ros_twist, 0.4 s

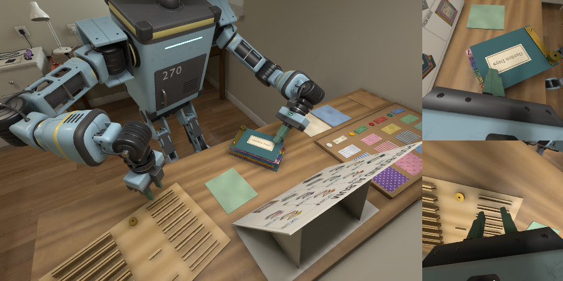R 432 -368 87, -1 1 -100, -44 90 1, 34. L 549 99 67, -6 -69 -72, -95 25 -16, 0. Base. Camera 803 -449 600, -55 47 -69, 67 74 -3

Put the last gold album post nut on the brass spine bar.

right_twist: {linear: {x: 0.007, y: -0.204, z: -0.048}, angular: {x: 0.00, y: -0.01, z: 0.55}}
right_gripper: {position: 0.034}
left_twist: {linear: {x: 0.000, y: 0.000, z: 0.000}, angular: {x: 0.00, y: 0.00, z: 0.00}}
left_gripper: {position: 0.000}
cmd_vel: {linear: {x: 0.000, y: 0.000}, angular: {z: 0.000}}
